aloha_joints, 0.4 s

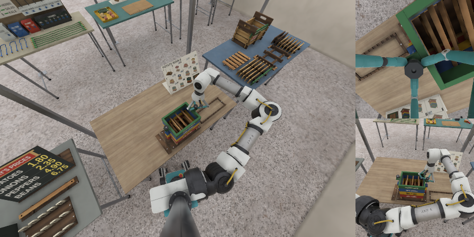R joints 123 57 -113 97 -75 90 164, 517 -274 255, 0 0 -100, 60 80 0, 30, tips 0 -22 167, 18 9 167, -20 11 168. Torso joints 309. Base. Camera 95 -25 1053, 42 -11 -90, -26 -97 0
[2.147, 1.000, -1.971, 1.694, -1.306, 1.575, 2.859, 0.17, 0.000, -0.022, 0.167, 0.018, 0.009, 0.167, -0.020, 0.011, 0.168, 0.309, 0.000, 0.000, 0.000]

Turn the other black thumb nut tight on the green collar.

[2.098, 1.005, -1.908, 1.688, -1.330, 1.603, 1.870, 0.21, 0.000, -0.024, 0.166, 0.020, 0.012, 0.166, -0.022, 0.012, 0.167, 0.310, 0.000, 0.000, 0.000]
